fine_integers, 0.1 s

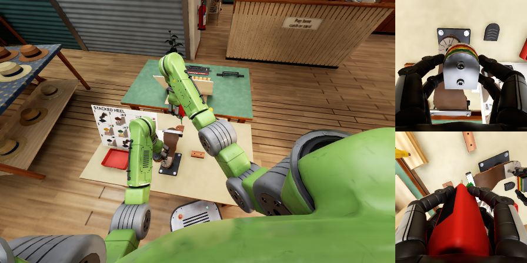R 571 -63 331, 0 0 -100, -69 72 0, 20, tips 20 -18 146, 18 18 145, -18 17 145, -18 -18 145. L 433 100 191, 0 0 -100, 43 90 0, 51, tips 19 33 146, 18 -33 146, -18 -34 146, -18 34 146. Base. Camera 101 -20 859, 52 -15 -84, -28 -96 0
57142,-6266,33088,11679,-29153,-17,1986,1965,-1777,14562,1842,1809,14528,-1842,1706,14511,-1842,-1785,14545,43317,10040,19133,-6936,-30635,10,5060,1851,3327,14612,1842,-3333,14621,-1842,-3376,14631,-1842,3355,14626,0,0,0

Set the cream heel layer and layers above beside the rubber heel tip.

57138,-6243,33192,11678,-29154,-8,497,1851,397,13570,1842,-1396,12907,-1542,-1428,12837,-1842,1415,12928,44522,13398,18790,-6930,-30626,-18,3599,1847,1796,14244,1842,-1042,14046,-1842,-1070,14062,-1842,1059,14053,-5,18,1
